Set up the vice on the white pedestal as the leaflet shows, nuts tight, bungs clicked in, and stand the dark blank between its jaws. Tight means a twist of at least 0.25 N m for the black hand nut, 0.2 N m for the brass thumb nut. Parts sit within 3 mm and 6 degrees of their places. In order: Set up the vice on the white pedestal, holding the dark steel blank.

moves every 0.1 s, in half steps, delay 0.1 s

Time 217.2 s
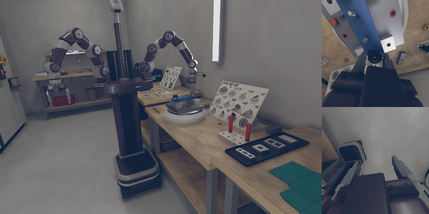C518 R336575532500600501407501464094e362468573 L563589605500600500518500598048e523478621

L501498502500420500500
L501498502500390500500
L498500501502380499500
L498500501502380499500
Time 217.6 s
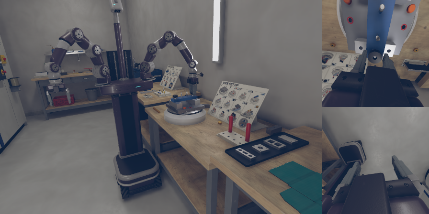C518 R336575532500600501407501464094e362468573 L564589605500600500459500591048e523478621

L500498500500380500500
L501498502500380500500
L499498503500380500500
L499498503500380500500
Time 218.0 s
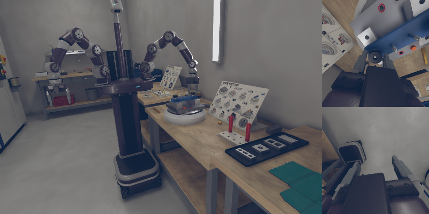C518 R336575532500600501407501464094e362468573 L564589605500600500403500524048e522478621

L499498503500380500500
L498500501501380502500
L498500501501380502500
L500498500502378499500
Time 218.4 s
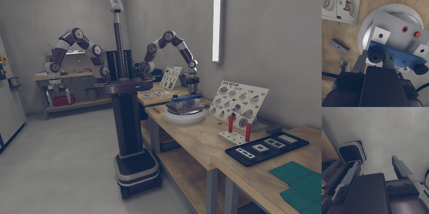C518 R336575532500600501407501464094e362468573 L563589605500600500420500440048e522478621

L501498502502378499500
L499498503500380500500
L499500503500380500500
L498498501500380500500
